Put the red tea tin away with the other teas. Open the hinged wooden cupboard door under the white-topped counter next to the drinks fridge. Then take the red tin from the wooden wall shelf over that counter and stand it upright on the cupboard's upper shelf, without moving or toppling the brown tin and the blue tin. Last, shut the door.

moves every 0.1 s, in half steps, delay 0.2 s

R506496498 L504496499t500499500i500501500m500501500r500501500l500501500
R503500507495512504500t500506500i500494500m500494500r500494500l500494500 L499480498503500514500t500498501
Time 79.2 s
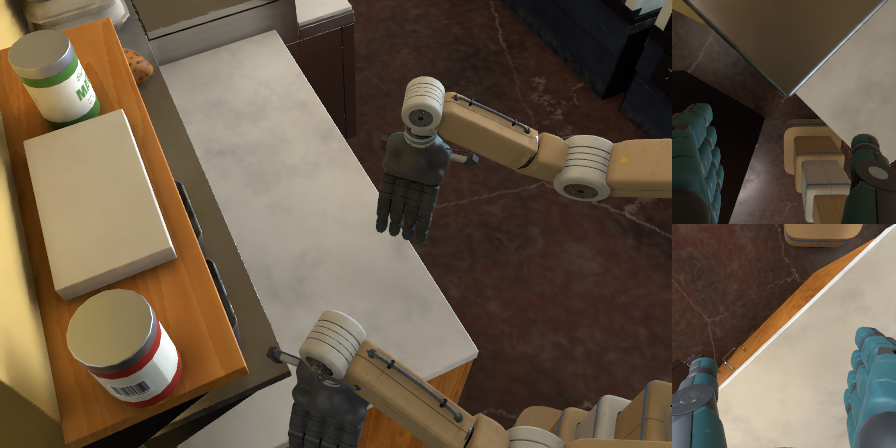C556 R532766448501600500465500406156t500404681i543593684m514593684r486593684l457593684e609726430 L490765334500600499535501594156t500597680i543407683m514407683r486407683l457407683e560728297

R503504523489532509500t500511500i500489500m500489500r500489500l500489500 L494456496510498535500t500494503i500503501m500503501r500503501l500503501
R503508535483544511500t500511500i500488500m500488500r500488500l500488500 L493436494515496548500t500498500i500501500m500501500r500501500l500501500
R504508537482548514500t500510499i500489500m500489500r500489500l500489500 L494424496515494552500t500495502i500502501m500502501r500502501l500502501
R505510539482550514500t500509499i500489500m500489500r500489500l500489500 L494414496512492551500t500501499i500501500m500501500r500501500l500501500
R502510538480550515500t500510499i500489500m500489500r500489500l500489500 L493406494511492547500t500498499i500502500m500502500r500502500l500502500
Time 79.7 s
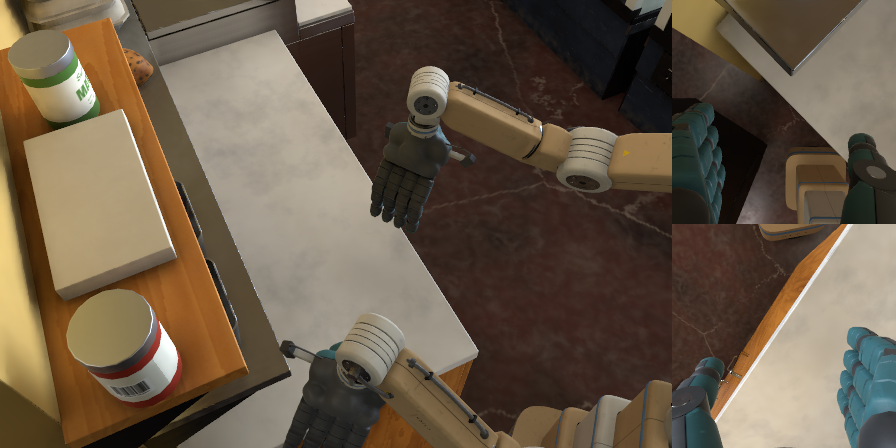C556 R531768453494599492443490418143t500414681i543582684m514582684r486582684l457582684e612726435 L488755334473596507533503594156t500593682i543409684m514409684r486409684l457409684e564736292

R501510539477552513500t500510499i500490499m500490499r500490499l500490499 L493398492507490545500t500496502i500502501m500502501r500502501l500502501
R501510539479552513500t500510499i500490499m500490499r500490499l500490499 L494392491506488541500t500501498i500500499m500500499r500500499l500500499
R502508538479550513500t500511500i500489500m500489500r500489500l500489500 L498390490503488535500t500498498i500503499m500503499r500503499l500503499
R504508537479550513500t500512500i500488500m500488500r500488500l500488500 L503388486503488535500t500499498i500503499m500503499r500503499l500503499
R503506535477548513500t500512500i500487500m500487500r500487500l500487500 L509390485503488533500t500498499i500504500m500504500r500504500l500504500
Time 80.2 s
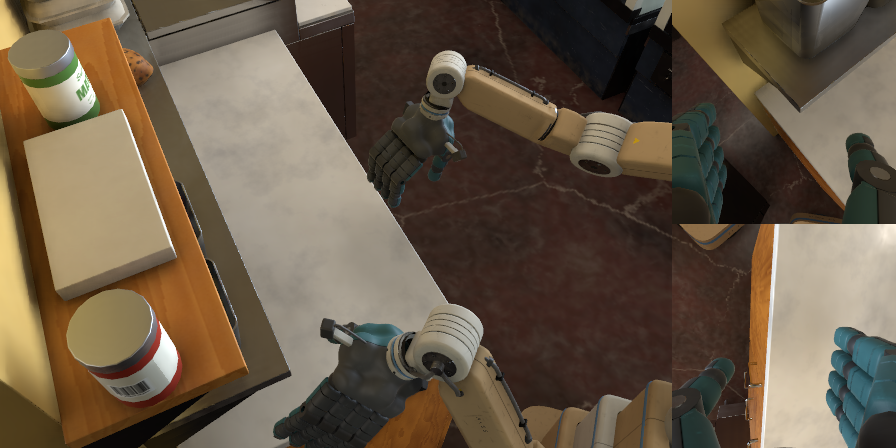C556 R530771464476595481414470458114t500427680i543567683m514567683r486567683l457567683e621727445 L486729332435576509522507597154t500591682i543411684m514411684r486411684l457411684e569742290

R503506535477548513500t500512500i500488500m500488500r500488500l500488500 L512390482505488533500t500496499i500505500m500505500r500505500l500505500
R503506535477548513500t500512500i500495500m500495500r500495500l500495500 L514390481505488533500t500496500i500505500m500505500r500505500l500505500
R502508536477550513500t500511500i500495500m500495500r500495500l500495500 L514390481505488535500t500496500i500504500m500504500r500504500l500504500
R502506536477550512500t500502500i500498500m500498500r500498500l500498500 L514392481505488533500t500495500i500504500m500504500r500504500l500504500
R503506535477548512500t500509500i500494500m500494500r500494500l500494500 L514392481505488533500i500504500m500504500r500504500l500504500
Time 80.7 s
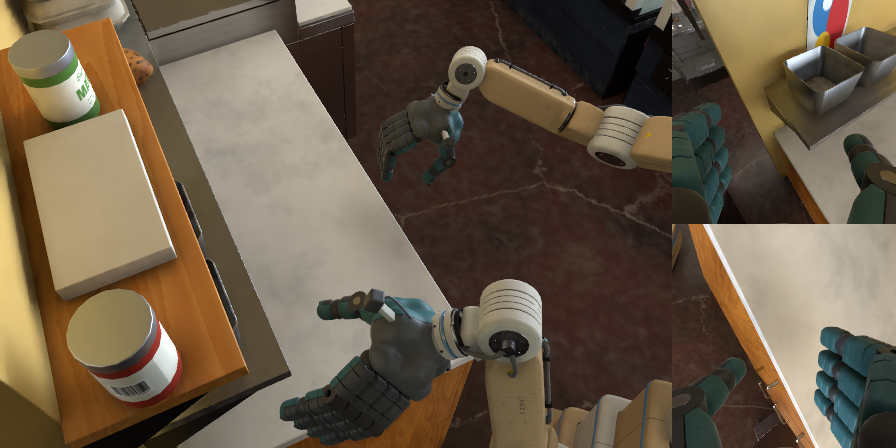C556 R530774474456587477410457509085t500441680i543552684m514552684r486552684l457552684e632731452 L488699328415552503509508599143t500586681i543418684m514418684r486418684l457418684e567739294

R503506535476546514500t500503500i500498500m500498500r500498500l500498500 L512390482505488533500t500496500i500504500m500504500r500504500l500504500
R503506535476546514500t500507500i500497500m500497500r500497500l500497500 L510390483505488533500t500496500i500504500m500504500r500504500l500504500
R503504535475546512500t500501500i500501500m500501500r500501500l500501500 L511392485504490531500t500496500i500504500m500504500r500504500l500504500
R505504535473548513500 L513392484504490531500t500496500i500504500m500504500r500504500l500504500
R505504535474546515500i500501500m500501500r500501500l500501500 L515392483505488533500t500496500i500504500m500504500r500504500l500504500
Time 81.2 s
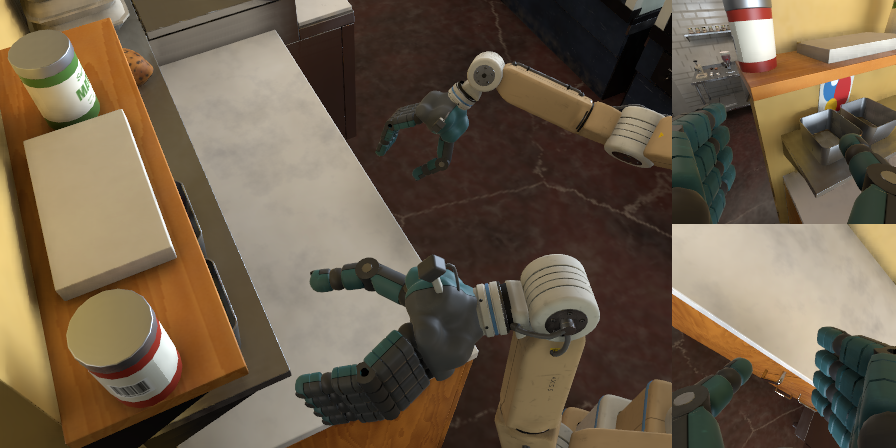C556 R529777485437576482431456557074t500448681i543548684m514548684r486548684l457548684e643735456 L491669325403525496497505600132t500581681i543423684m514423684r486423684l457423684e564732301

R505504535474544515500 L517394484503490533500i500504500m500504500r500504500l500504500
R506504536472546516500 L516412485502492527500t500497500
R506504536472544516500 L508456488t500495500
R508504536473544518500 L501488493500498504500t500500499
R508504536471544518500 Lt500498500i500501500m500501500r500501500l500501500
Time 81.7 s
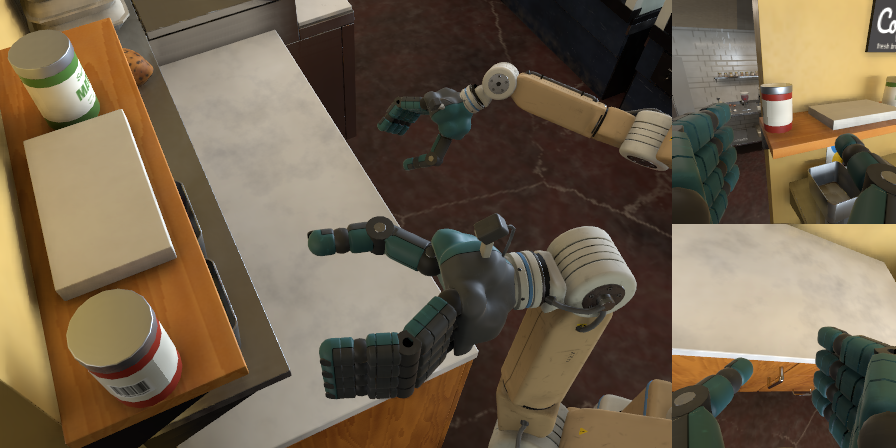C556 R530779496423564494469471590075t500448681i543549684m514549684r486549684l457549684e652739456 L495643322401499488488500599122t500576681i543428684m514428684r486428684l457428684e560723307

R508506536471544518500 Lt500491501i500505500m500505500r500505500l500505500
R509504537471542518500 Lt500499500i500500499m500500499r500500499l500500499
R509502529476534516500 Lt500501500i500499500m500499500r500499500l500499500
R505498513489518509500 Lt500503499
hold
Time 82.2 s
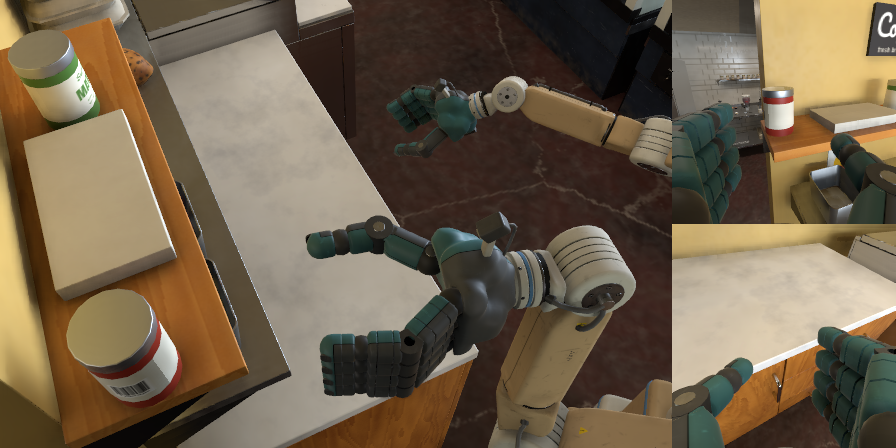C556 R531781508415552511511497599075t500448681i543549684m514549684r486549684l457549684e658743455 L494643321401498488488500599115t500571681i543431683m514431683r486431683l457431683e560723308

hold
hold
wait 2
L504496494
L505494491
hold
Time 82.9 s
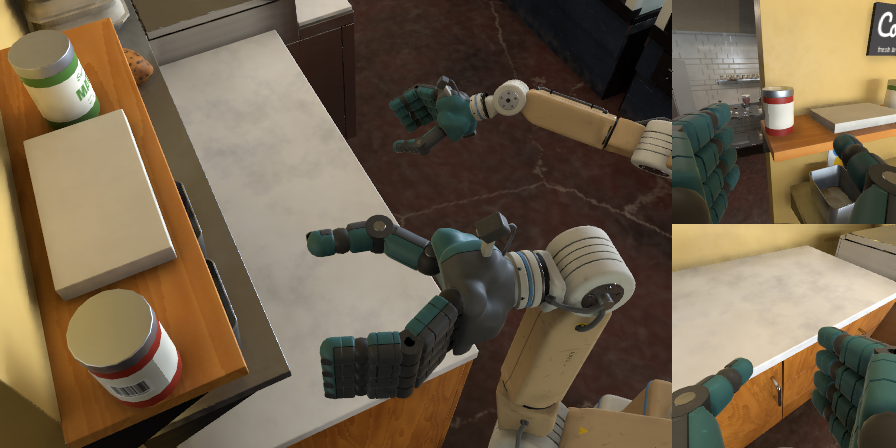C556 R531782509414550513515500599075t500448681i543549684m514549684r486549684l457549684e659744455 L494643321401498488488500599120t500574680i543428684m514428684r486428684l457428684e560723308

hold
hold
R503496497
R503498497
R503500497
R502502495e485506500 Le496502501
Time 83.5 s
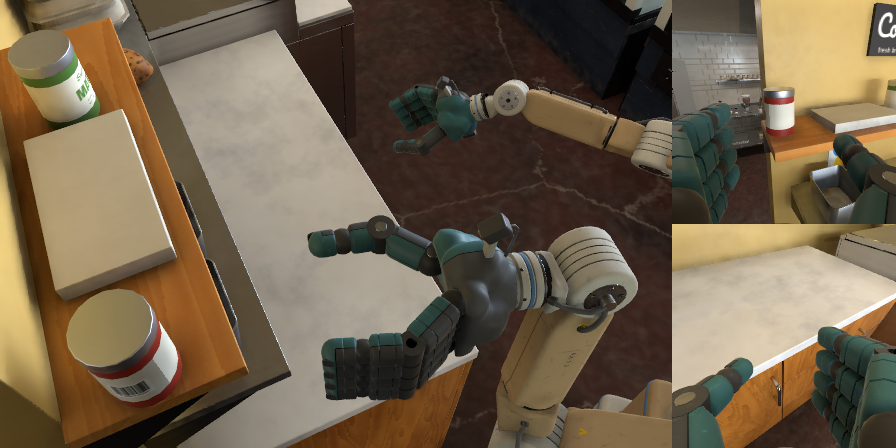C556 R531782509414550513515500599075t500448681i543549684m514549684r486549684l457549684e659744455 L495643321401498488488500599120t500574680i543428684m514428684r486428684l457428684e560723307

R502506495e485512500 Le492502501
R503512497e485514500 L500496496e492500501
R501512497e483514500 Le490500502
R503516497e484518498 Le490500502
R503520497e485522500 Le490500502
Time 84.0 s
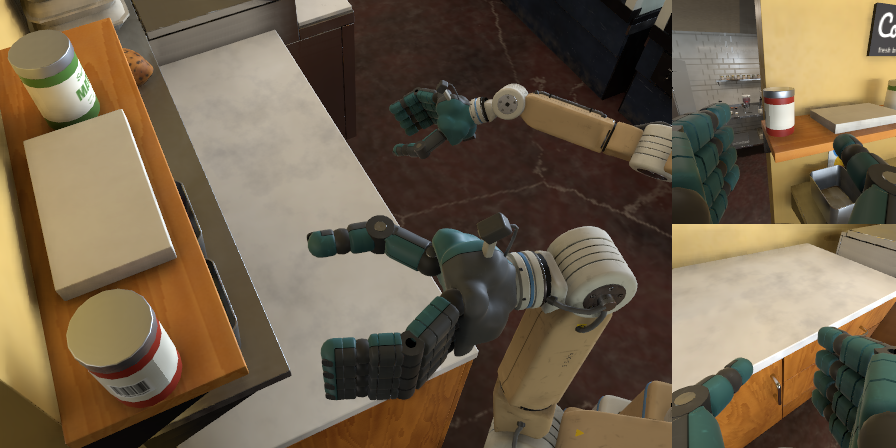C556 R531785509414550513515500599075t500448681i543549684m514549684r486549684l457549684e659746455 L494643321401499488488500599120t500574680i543428684m514428684r486428684l457428684e558723307

R502522495e485524500 Le487500501
R502524495e484528498 Le487500501
R502528495e485530500 Le487502501
R503532497e485532500 Le487500501
R501532497e485534500 L503494497e488500503
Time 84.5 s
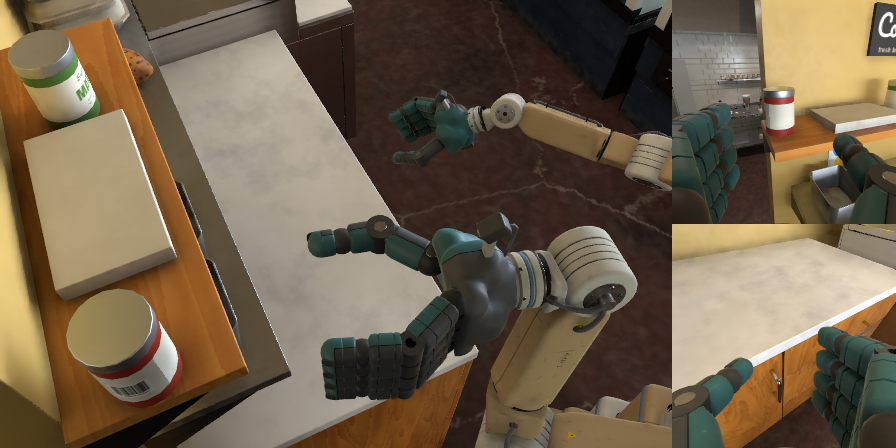C556 R531793509414550513515500599075t500448681i543549684m514549684r486549684l457549684e659754455 L495643321401499487487500599120t500574680i543428684m514428684r486428684l457428684e555722306

R501534497e485536500 Le488502503
R503536497e485538500 Le490502502
R503538497e485538500 Le490504502
R503536497e484538498 Le492504501
R502538495e484538498 Le493504503
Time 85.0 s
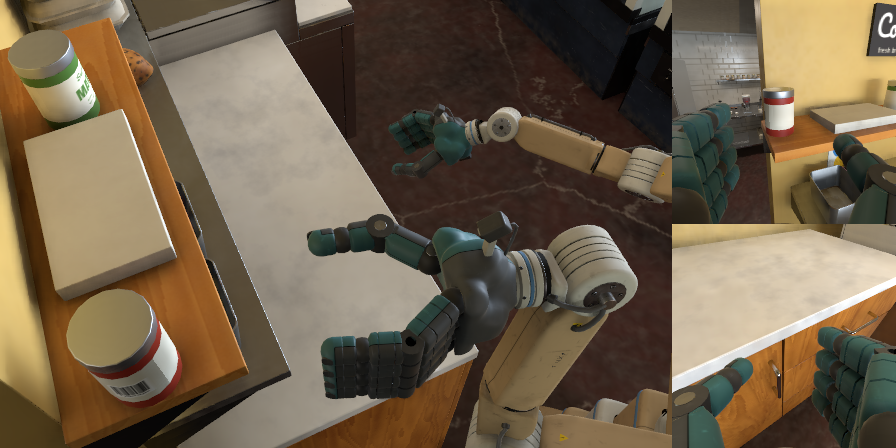C556 R531804509414550513515500599075t500448681i543549684m514549684r486549684l457549684e659765455 L495643321401499488488500599120t500574680i543428684m514428684r486428684l457428684e551721306

R502540495e484538498 Le495506504
R503542497e482538499 Le495506504
R501538497e484536498 Le495506504
R501534497e485536500 L501498497e498508505
R501532497e485536500 Le498508505
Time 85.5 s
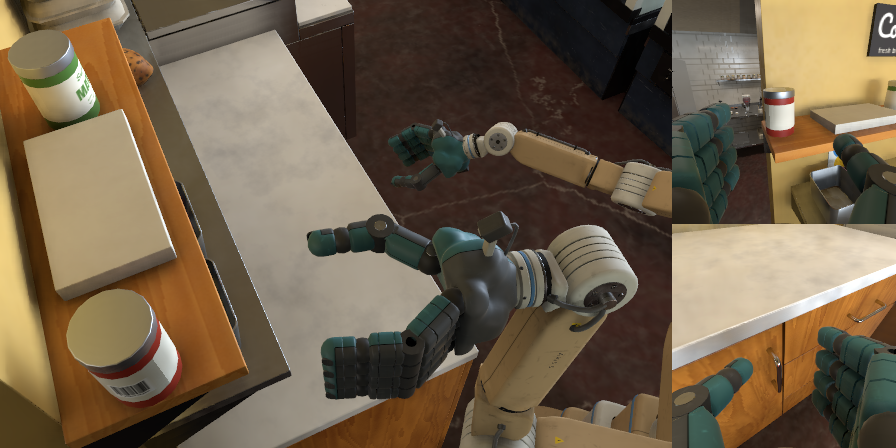C556 R531818509414550513515500599075t500448681i543549684m514549684r486549684l457549684e658778454 L495642321401499488488500599120t500574680i543428684m514428684r486428684l457428684e548721306

R503534497e487536499 Le498508505
R503534497e487536499 Le500508504
R503534497e487536501 Le500508504
R503532497e487536501 L502498495e500508504
R503532497e487536501 Le500510506
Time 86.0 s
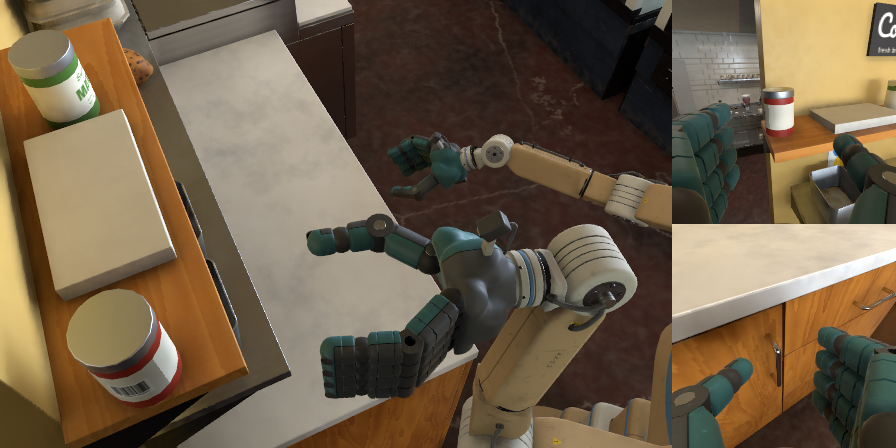C556 R531827509414550513515500599075t500448681i543549684m514549684r486549684l457549684e658787455 L495643321401499488488500599120t500574680i543428684m514428684r486428684l457428684e547721306

R501532497e487538501 Le500510506
R501530497e488538503 Le503510507
R501526497e488538503 Le503510507
R503522497e490534502 Le503510507
R502520495e487528501 L502498495e502510506
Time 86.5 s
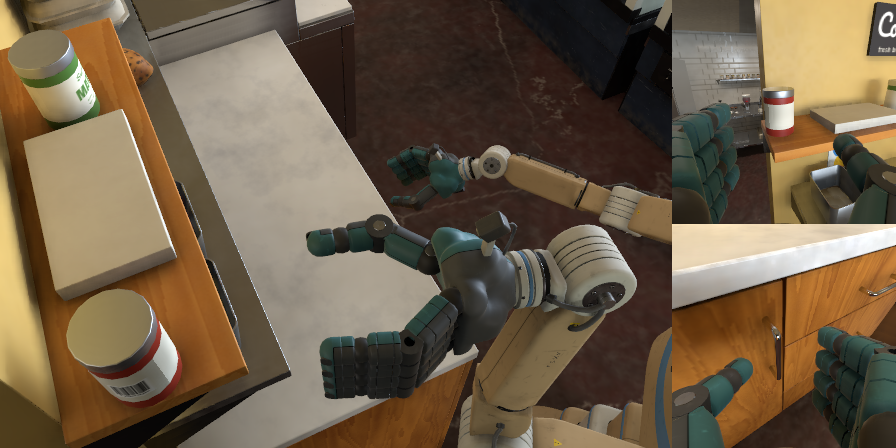C556 R531837509414550513515500599075t500448681i543549684m514549684r486549684l457549684e659798455 L495643321401499488488500599120t500574680i543428684m514428684r486428684l457428684e547721307

R502518495e487522499 Le502510506
R501516497e485518500 Le502510506
R501514497e485516500 Le502510506
R501510497e487512499
R501504497e487508499
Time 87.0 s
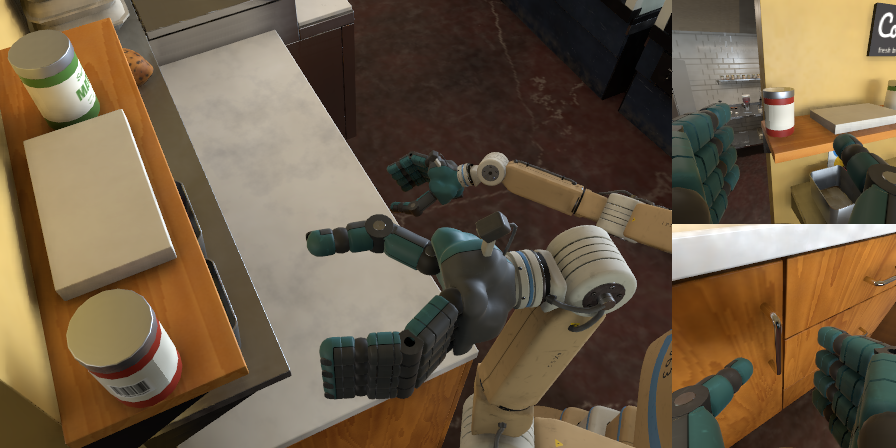C556 R531844509414550513515500599075t500448681i543549684m514549684r486549684l457549684e659807456 L495643321401499488488500599120t500574680i543428684m514428684r486428684l457428684e548722307

hold
L502500495
hold
hold
hold
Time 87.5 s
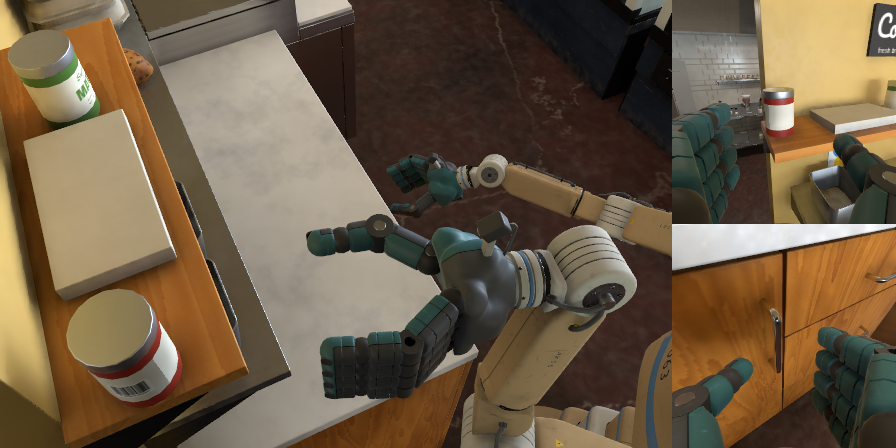C556 R531845509414550513515500599075t500448681i543549684m514549684r486549684l457549684e659808456 L495643321401498488488500599120t500574680i543428684m514428684r486428684l457428684e549722307

R480510497t500502500i500498500m500498500r500498500l500498500
R459524499t500508500i500492500m500492500r500492500l500492500
R452526500t500512500i500488500m500488500r500488500l500488500
R459524499t500512500i500488500m500488500r500488500l500488500
R466518501t500512500i500488500m500488500r500488500l500488500
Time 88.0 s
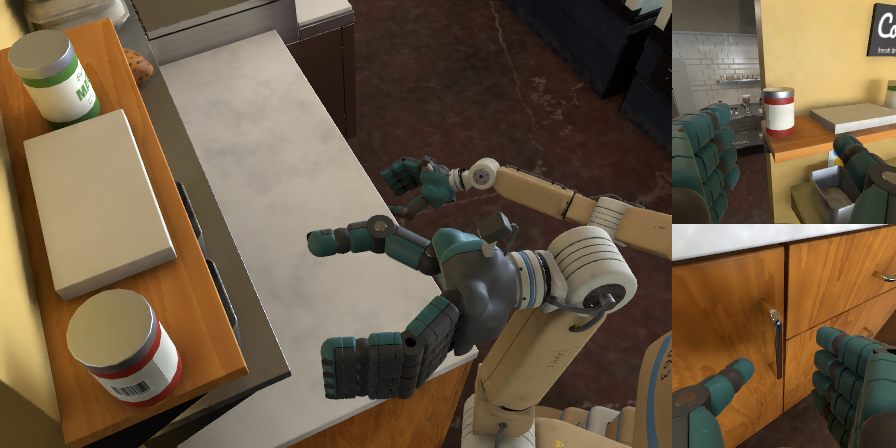C556 R524850509414550512515500599065t500453681i543543684m514543684r486543684l457543684e650807454 L494643321401499488488500599120t500574680i543428684m514428684r486428684l457428684e548722307

R470514501t500504500i500499500m500499500r500499500l500499500
R473512502t500507498i500497499m500497499r500497499l500497499
R477512501t500503500i500498500m500498500r500498500l500498500
R487504499t500505500i500495500m500495500r500495500l500495500
Rt500504500
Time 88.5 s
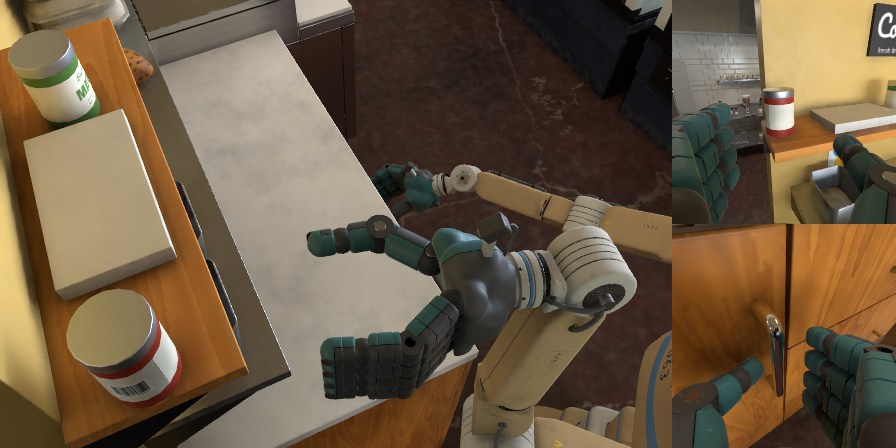C556 R515855510414549512514500599047t500462680i543535683m514535683r486535683l457535683e638802452 L495643321401498488488500599120t500574680i543428684m514428684r486428684l457428684e548722307

Rt500504500i500499500m500499500r500499500l500499500
Rt500512497i500495499m500495499r500495499l500495499
Rt500519494i500492498m500492498r500492498l500492498
Rt500501500i500498500m500498500r500498500l500498500
Ri500497501m500497501r500497501l500497501
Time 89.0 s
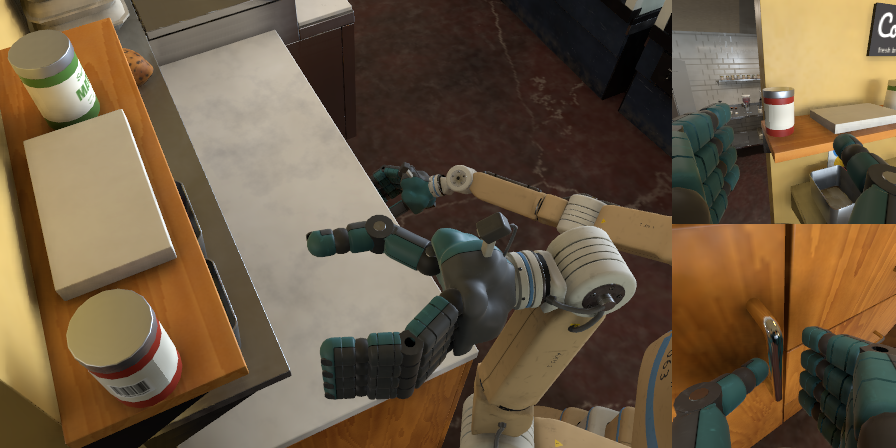C556 R514856510414550513515500599030t500472679i543528683m514528683r486528683l457528683e634800451 L495643321401498488488500599120t500574680i543428684m514428684r486428684l457428684e548722308

Rt500493503i500498501m500498501r500498501l500498501
Ri500496501m500496501r500496501l500496501
Ri500495500m500495500r500495500l500495500
Ri500495500m500495500r500495500l500495500
Ri500495500m500495500r500495500l500495500
Ri500495500m500495500r500495500l500495500
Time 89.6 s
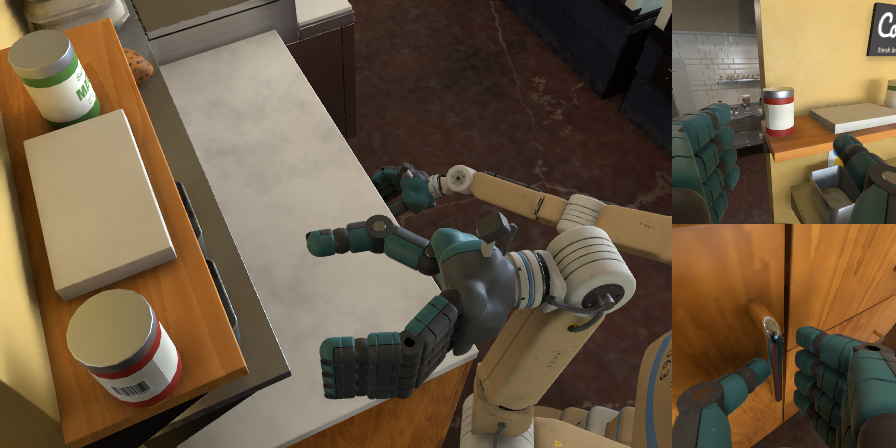C556 R514856510414550513515500599028t500469680i543523684m514523684r486523684l457523684e634800451 L495643321401498488488500599120t500574680i543428684m514428684r486428684l457428684e548722308

Ri500495500m500495500r500495500l500495500
Ri500495500m500495500r500495500l500495500
Ri500495500m500495500r500495500l500495500
Ri500495500m500495500r500495500l500495500
Ri500495500m500495500r500495500l500495500
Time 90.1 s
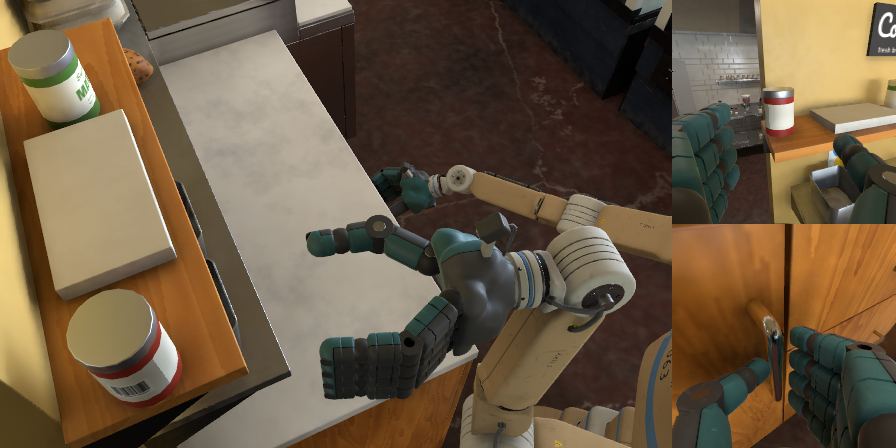C556 R514856510414550513515500599022t500469680i543516684m514516684r486516684l457516684e634800451 L495643321401498488488500599120t500574680i543428684m514428684r486428684l457428684e548722307

Ri500495500m500495500r500495500l500495500
Rt500502500i500499500m500499500r500499500l500499500
Rt500512496i500496498m500496498r500496498l500496498
Rt500502500i500498500m500498500r500498500l500498500
Rt500505500
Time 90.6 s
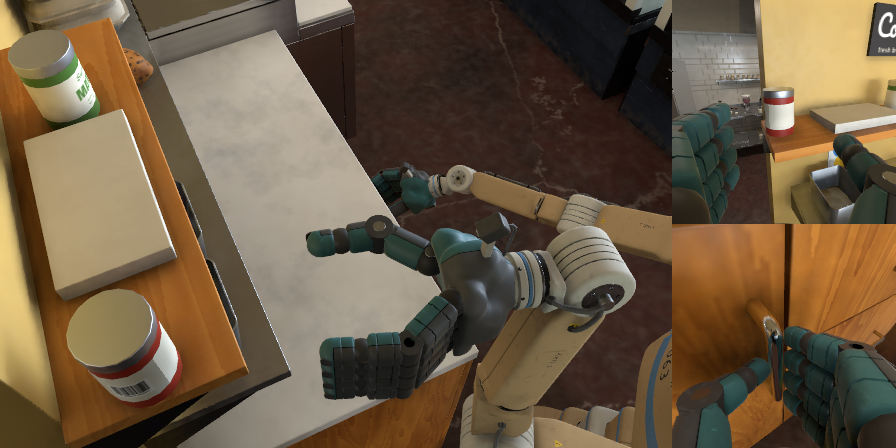C556 R514856510414550513515500599015t500469680i543510684m514510684r486510684l457510684e634800451 L495643321401498488488500599120t500574680i543428684m514428684r486428684l457428684e548722307

Rt500504499i500499500m500499500r500499500l500499500
Rt500514496i500495498m500495498r500495498l500495498
Rt500522491i500492496m500492496r500492496l500492496
Rr500492496
R507492497500502500500t500521492i500491496m500491496r500490496l500491496
R524492501500506500500t500520492
R546492507500510500500
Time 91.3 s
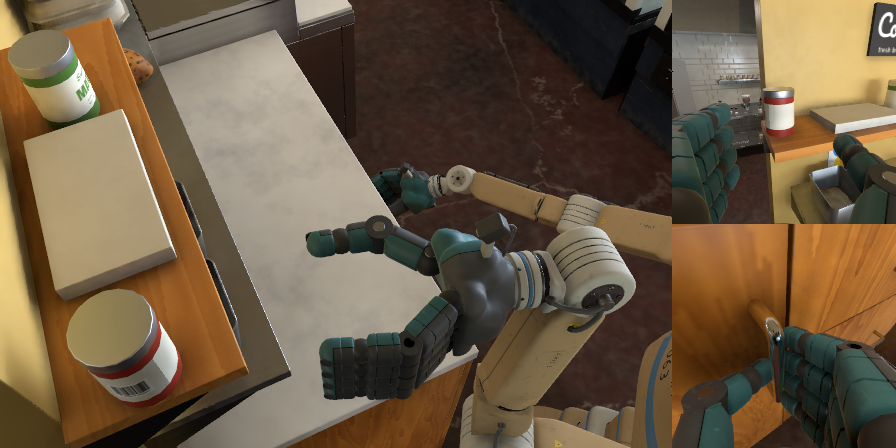C556 R514856510414550513515500599005t500476679i543507682m514507682r486507683l457507682e634800451 L494643321401499488488500599120t500574680i543428684m514428684r486428684l457428684e549722308

R565492512498512501500
R574492513498512501500
R582492510498516501500
R585492509497518503500
R593492506497518503500
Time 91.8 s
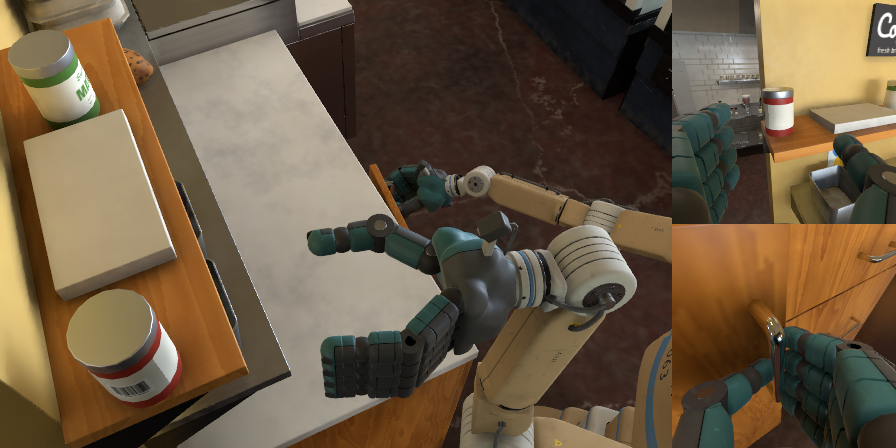C556 R528856515417551523526499597005t500476679i543507683m514507683r486507683l457507683e649808453 L495643321401498488488500599120t500574680i543428684m514428684r486428684l457428684e549722308

R598492503498518501500
R601492498496520501500
R599492494497520503500
R599492490497520503500
R600492485497518503500
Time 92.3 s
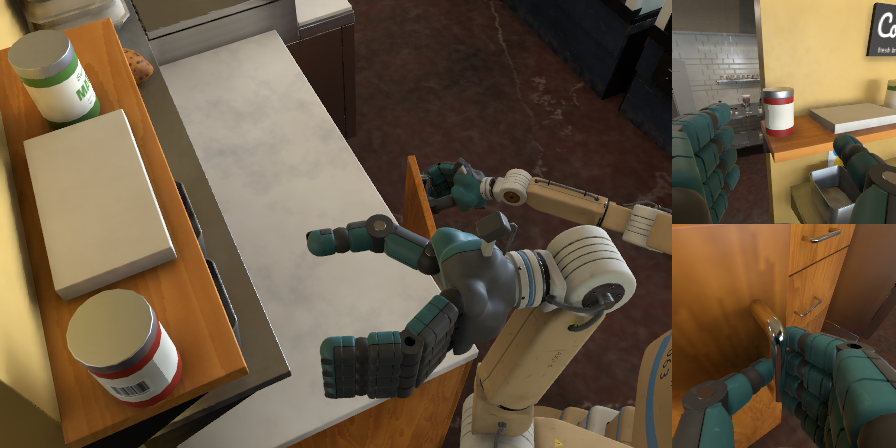C556 R555856519423551539544498590005t500477679i543507683m514507683r486507683l457507683e676813453 L495643321401498488488500599120t500574680i543428684m514428684r486428684l457428684e548722307

R600494481497518503500
R599494477497520503500
R596494472496520501500
R595494468496520501500
R593496464497520503500t500518493l500489495 L500498496
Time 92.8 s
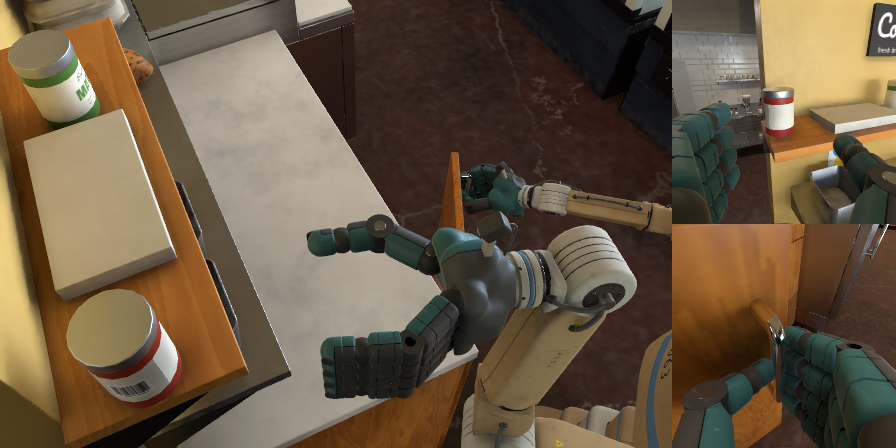C556 R584856518432550553561498579005t500477679i543508683m514508683r486508683l457508683e703811451 L495643321401498488488500599120t500574680i543428684m514428684r486428684l457428684e548722307

R588496462497518503500
R577496462497516503500
R566496465497514503500
R535496475497508503500
hold
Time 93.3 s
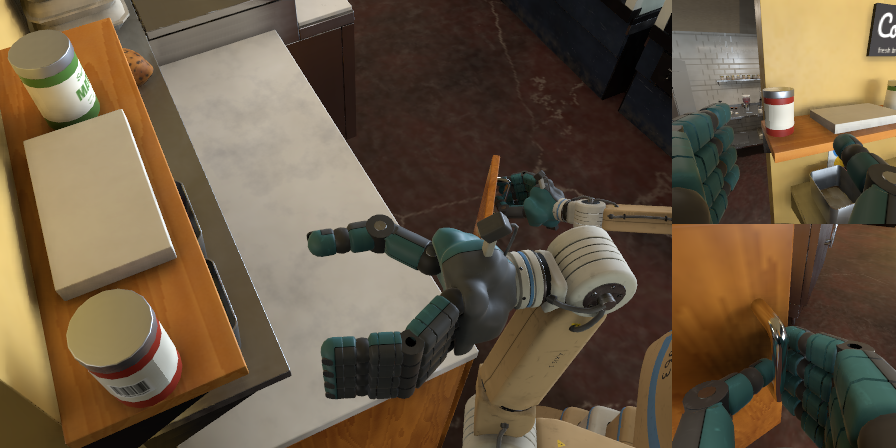C556 R609856512443550565574498567005t500478679i543508683m514508683r486508683l457508683e723804446 L495643321401498488488500599120t500574680i543428684m514428684r486428684l457428684e548722307

hold
Rt500513495i500493497m500493497r500492497l500491496
Rt500504499i500498499m500498499r500497499l500497499
Rt500499500i500501500m500501500r500501500l500501500
Rt500499500i500501500m500501500r500501500l500501500
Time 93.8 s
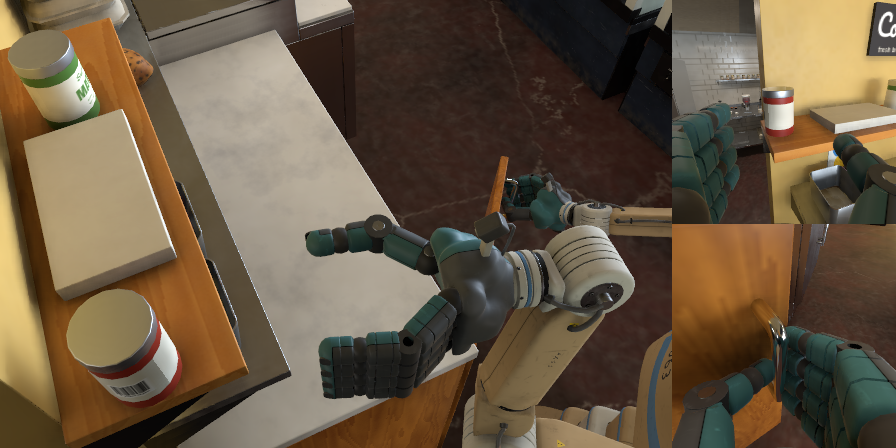C556 R612856511445550566576498565005t500477679i543508683m514508683r486508683l457508683e726802445 L494643321401499488488500599120t500574680i543428684m514428684r486428684l457428684e548722307

R499496492497500503500t500498499i500501499m500501499r500501499l500501499
Rt500497500i500501499m500501499r500501499l500501499
Rt500493500i500505499m500505499r500505499l500505499
Rt500492501i500511499m500511499r500509498l500511499
R499498496t500494501i500510500m500510500r500511499l500510500
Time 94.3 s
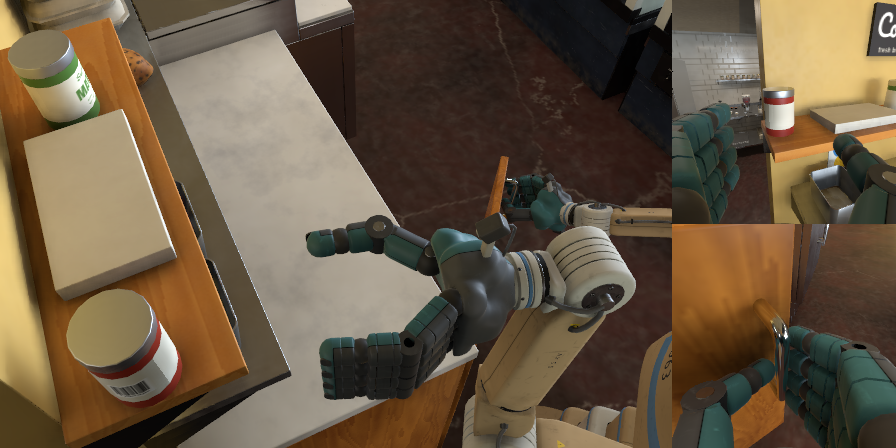C556 R612856510444550566576499565012t500475679i543513684m514513684r486513684l457513684e727802444 L495643321401498488488500599120t500574680i543428684m514428684r486428684l457428684e548722307

Rt500498501r500512499
R505494496t500497501i500506500m500506500r500508500l500506500
R521482478t500496501i500506500m500506500r500506500l500506500
R537470459500500496500t500497501
R551464445499502487500t500497500i500505500m500505500r500505500l500505500
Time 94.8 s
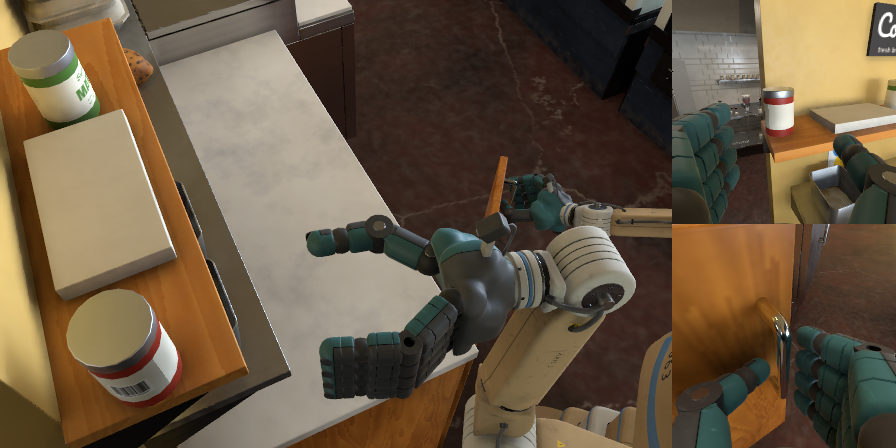C556 R612855509444550566576500565030t500469680i543525683m514525683r486525683l457525683e727802444 L494643321401498488488500599120t500574680i543428684m514428684r486428684l457428684e548722307

R553460440497504477500t500498500
R539454441494502468500
R520444442493498462500
R488430449492494458500
R463418457492490458500
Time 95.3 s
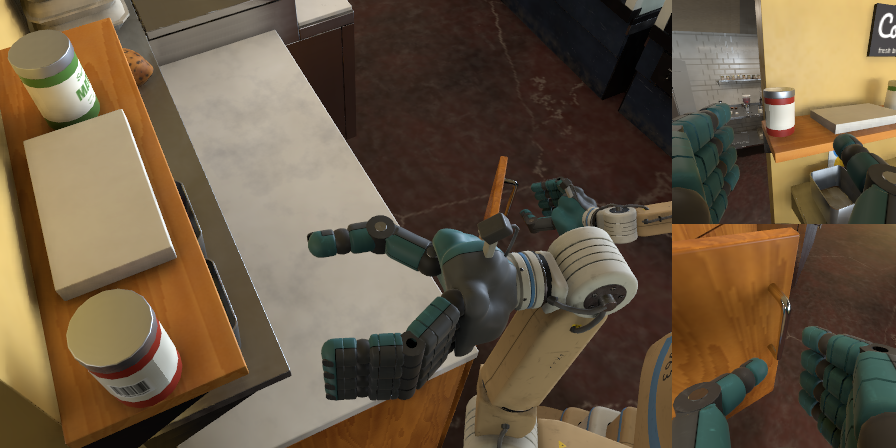C556 R624845494455562564576488564039t500466680i543531683m514531683r486531683l457531683e735787450 L495643321401498488488500599120t500574680i543428684m514428684r486428684l457428684e548722307

R449412465491484463500
R444410469491480467500
R443408465490476470500
R440412459486474476500
R435422457481470480500
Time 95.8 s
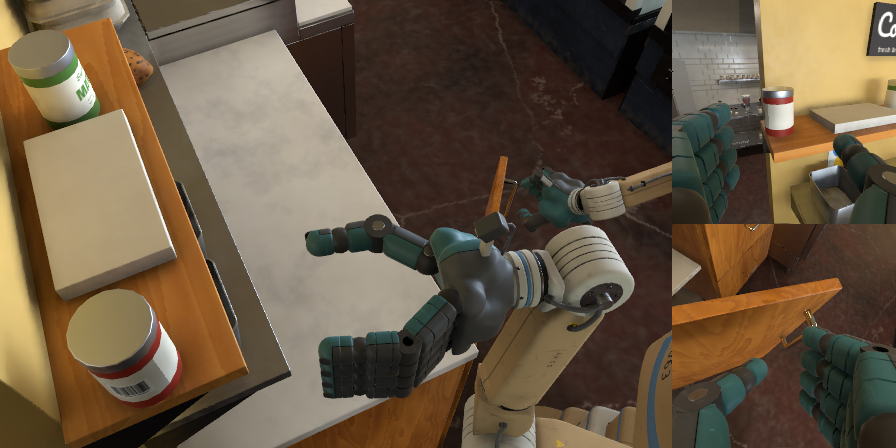C556 R613824483471579554559470575039t500466680i543531683m514531683r486531683l457531683e714775469 L494643321401498488488500599120t500574680i543428684m514428684r486428684l457428684e548722308

R429434458478466483500
R418446462476462488500
R409460468473462496500
R401472475470462499500
R401484480468464502500
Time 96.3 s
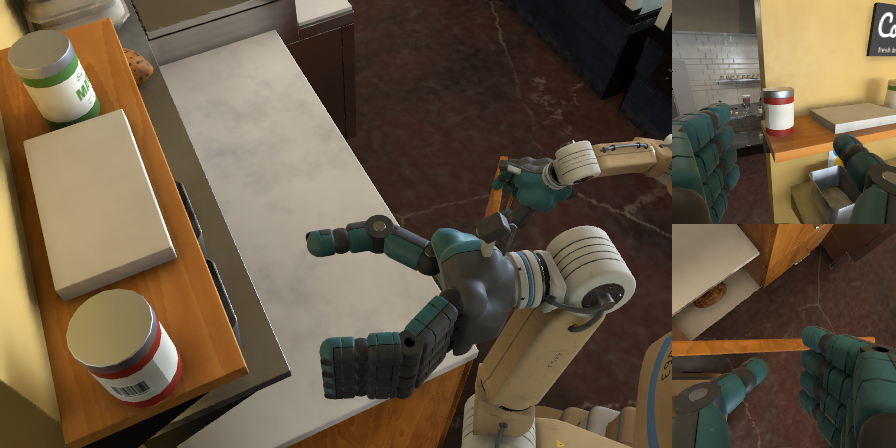C556 R593807472472592528527479594039t500466680i543531683m514531683r486531683l457531683e686779476 L495643321401498488488500599120t500574680i543428684m514428684r486428684l457428684e548722308

R407502477465466503500
R417520475462466502500
R436544470460468501500
R460564465461472499500
R488572464464480497500
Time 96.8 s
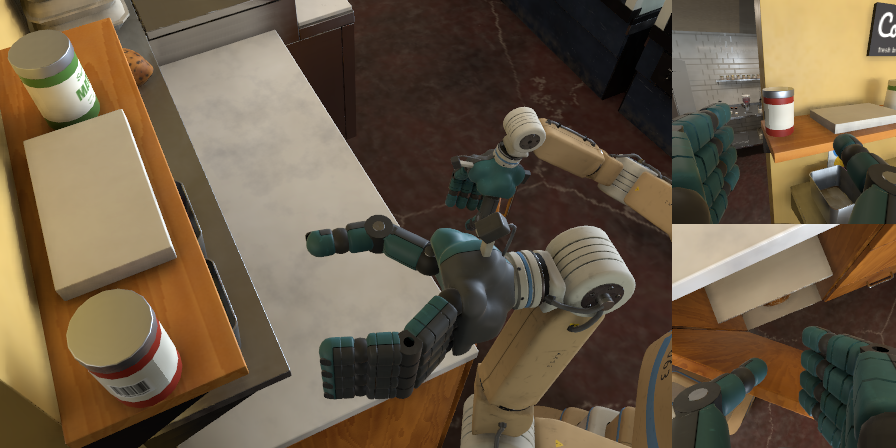C556 R566810463472594480491518598039t500466680i543531683m514531683r486531683l457531683e656790468 L494643321401498488488500599120t500574680i543428684m514428684r486428684l457428684e548722308

R513568462466486496500
R544548469472496494500
R566526476480506493500
R582510478484512492500
R591504474484512487500
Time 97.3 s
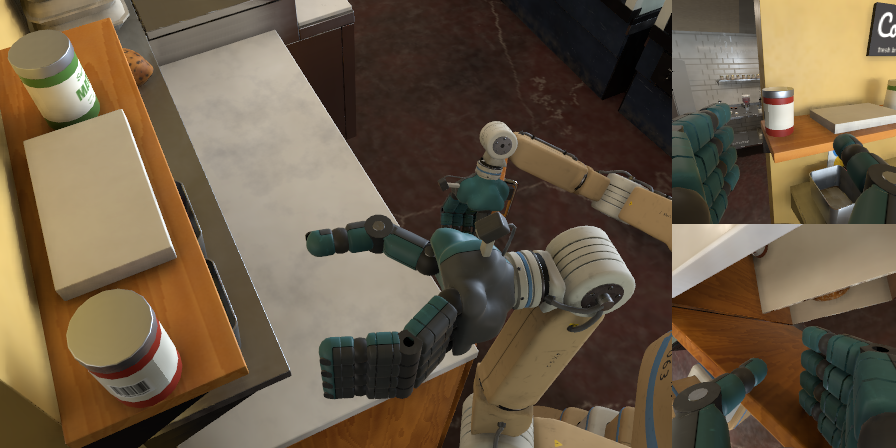C556 R570825455479585452482545588039t500466680i543531683m514531683r486531683l457531683e657797464 L494643321401498488488500599120t500574680i543428684m514428684r486428684l457428684e549722308

R591500470483514485500l500499500
R586498467483514485500
R580500463483512485500
R576500458485510484500
R573500456485510484500
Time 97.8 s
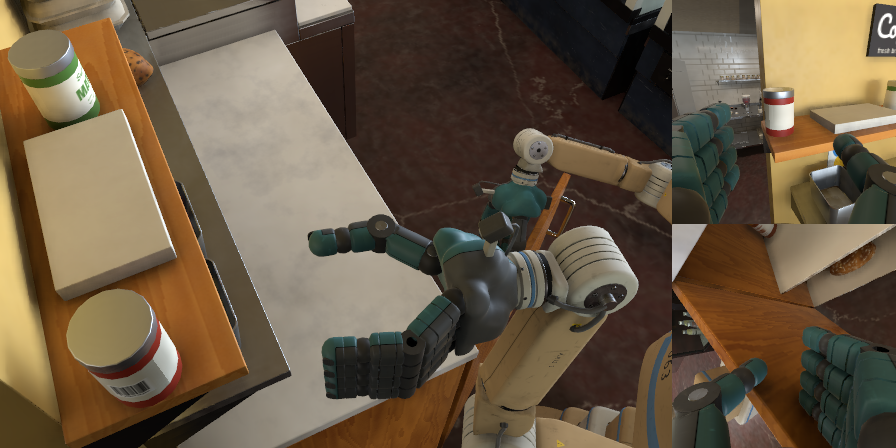C556 R592827447482580443498558582040t500466680i543532683m514532683r486532683l457532683e682793469 L495643321401498488488500599120t500574680i543428684m514428684r486428684l457428684e548722307

R567500453486510486500
R559500454488508486500
R549498456490506487500
R542496459491506489500
R535494464491506489500
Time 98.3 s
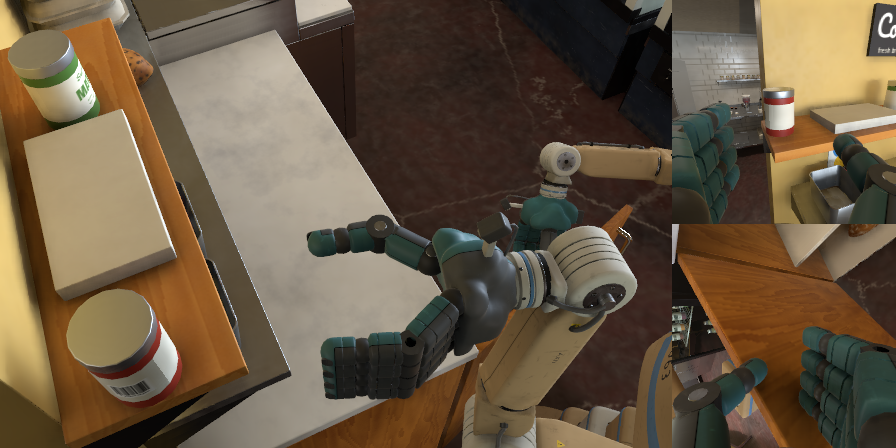C556 R610828435487575435513566574040t500466680i543532683m514532683r486532683l457532683e700784471 L495643321401498488488500599120t500574680i543428684m514428684r486428684l457428684e548722307

R532492468492504490500
R527492470494502491500
R523494471495502493500
R516494481496502495500t500498500i500501500m500501500r500501500l500501500
R491490515503500503500
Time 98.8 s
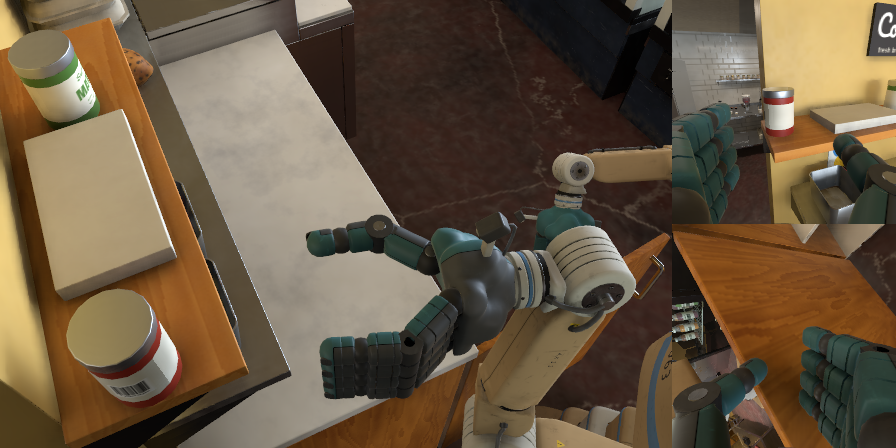C556 R618827426491571431522569568040t500466680i543532683m514532683r486532683l457532683e707779470 L495643321401498488488500599120t500574680i543428684m514428684r486428684l457428684e548722308

R463484547510496513500t500497500i500503500m500503500r500503500l500503500
R449480549518492523500t500496500i500504500m500504500r500504500l500504500
R449480529523488530500t500497500i500503500m500503500r500503500l500503500
R455478505524486533500t500494500i500505500m500505500r500505500l500505500
R461478490527486534500t500497500i500502500m500502500r500502500l500502500
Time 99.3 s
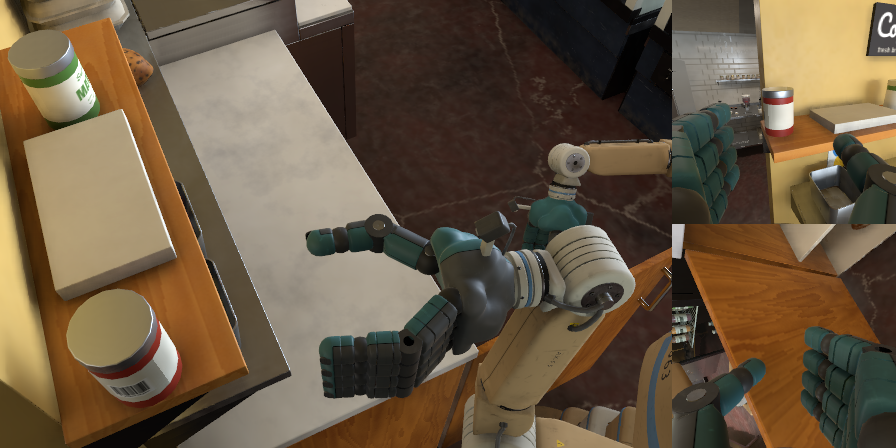C556 R609824434484576437509564576046t500463680i543535683m514535683r486535683l457535683e703777473 L494643321401499488488500599120t500574680i543428684m514428684r486428684l457428684e548722308

R465478484527486534500t500493500i500506500m500506500r500506500l500506500
R465478484525484535500t500497500i500502500m500502500r500502500l500502500
R465478488524484533500t500492500i500507500m500507500r500507500l500507500
R466476490524486533500t500497500i500502500m500502500r500502500l500502500 L494496496
R467476488522486534500t500492500i500507500m500507500r500507500l500507500 L458492482501502493500
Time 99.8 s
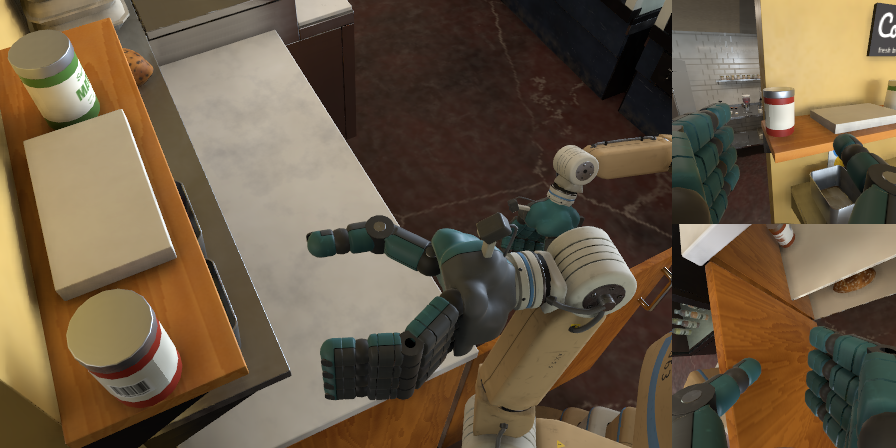C556 R598819432466581453479542588057t500458680i543540684m514540684r486540684l457540684e702773474 L495643321401498488488500599120t500574680i543428684m514428684r486428684l457428684e548722308

R471476486522484534500t500497500i500502500m500502500r500502500l500502500 L420486468501506487500
R471474486525484535500t500492500i500507500m500507500r500507500l500507500 L402486460502508484500
R473474487522486532500t500492500i500507500m500507500r500507500l500507500 L407488462503506486500
R486484493512492519500t500493500 L447492476501504493500
L485494491
